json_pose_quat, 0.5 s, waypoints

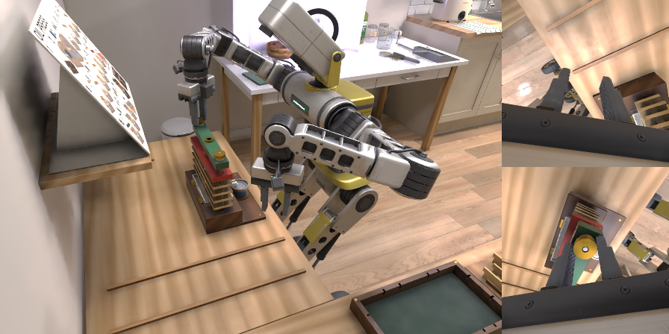R 441 -16 1054, 0 0 -100, -80 -60 0, 29. L 359 351 973, 0 0 -100, 77 -64 0, 41. Base. Camera 673 941 1539, -32 -76 -56, -93 38 2
{"right": {"position": [0.441, -0.016, 1.054], "rotation": [0.001, 0.893, -0.450, -0.002], "gripper": 0.029}, "left": {"position": [0.359, 0.351, 0.973], "rotation": [0.001, -0.905, -0.425, 0.002], "gripper": 0.041}, "base": [0.000, 0.000, 0.000]}

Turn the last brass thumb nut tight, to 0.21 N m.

{"right": {"position": [0.441, -0.016, 1.053], "rotation": [0.004, 0.556, -0.831, 0.000], "gripper": 0.021}, "left": {"position": [0.359, 0.351, 0.974]}}
